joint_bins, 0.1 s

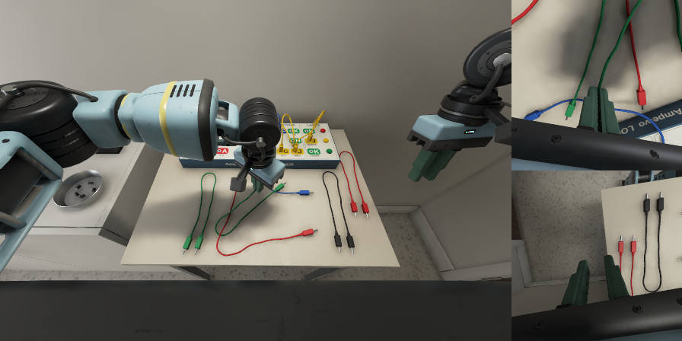R joints 145 63 -113 110 -69 100 -141, 415 -350 956, -29 -3 -96, -9 100 0, 22. L joints 119 13 -97 100 -93 83 -133, 449 -7 850, 1 -1 -100, 65 76 0, 2. Torso joints 372. Base. Head 0 54. Camera 200 0 1264, 59 0 -81, 0 -100 0

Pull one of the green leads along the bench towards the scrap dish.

128 128 128 128 128 128 128 50 131 131 131 132 131 131 144 0 128 128 128 128 128 128
